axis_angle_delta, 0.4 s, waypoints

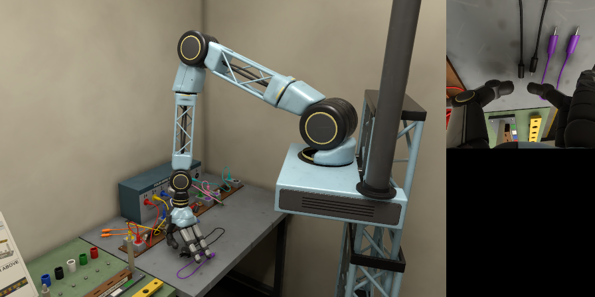R 551 -20 35, -2 16 -99, -92 38 8, 23, tips 0 -24 158, 30 119 162, 0 22 160, -30 125 157. Base. Camera 78 1042 832, 26 -91 -32, -96 -28 1

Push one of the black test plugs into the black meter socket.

position: 0.1 1.6 -3.0; rotation: -0.01 -0.02 1.00 1.7; thumb: 0.0 0.0 0.0; index: 0.0 0.6 -0.5; middle: 0.0 0.0 0.0; ring: 0.0 0.0 0.0
base: 0.0 0.0 0.0
